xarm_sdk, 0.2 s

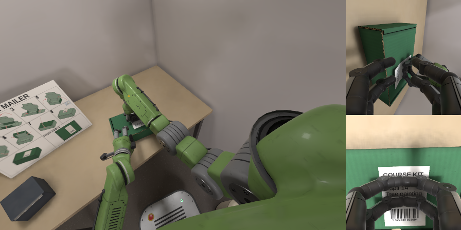R 591 -22 71, 4 0 -100, 6 -100 0, 0, tips 19 -6 129, 18 4 129, -18 5 129, -18 -5 129. L 471 53 132, 86 -11 -50, 51 3 86, 27, tips 18 21 147, 18 -21 147, -18 -21 147, -18 21 147. Base. Camera 95 -29 712, 54 -24 -81, -41 -91 0
right.set_servo_cartesian([590.6, -21.6, 70.5, 179.9, -2.3, 3.3])
right.set_gripper_position(0)
right.move_thumb(18.9, -5.8, 129.3)
right.move_index(18.4, 3.9, 129.4)
right.move_middle(-18.4, 5.0, 129.1)
right.move_ring(-18.4, -4.8, 128.9)
left.set_servo_cartesian([470.8, 53.0, 131.8, 120.4, 4.8, 85.6])
left.set_gripper_position(179)
left.move_thumb(18.3, 21.2, 146.6)
left.move_index(18.4, -21.3, 147.0)
left.move_middle(-18.4, -20.8, 146.6)
left.move_ring(-18.4, 20.9, 146.5)
base.move(0.0, 0.0, 0.0)

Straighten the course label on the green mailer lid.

right.set_servo_cartesian([577.9, -23.7, 76.9, 180.0, -0.1, 3.3])
right.move_thumb(18.9, 8.1, 119.9)
right.move_index(18.4, -17.1, 113.3)
right.move_middle(-18.4, -17.7, 113.4)
right.move_ring(-18.4, 17.3, 113.7)
left.set_servo_cartesian([478.8, 97.3, 136.4, 129.4, 5.0, 86.9])
left.set_gripper_position(209)
left.move_thumb(18.3, 24.6, 146.6)
left.move_index(18.4, -24.4, 147.0)
left.move_middle(-18.4, -24.5, 146.7)
left.move_ring(-18.4, 24.5, 146.5)
base.move(-0.1, 0.0, 0.0)
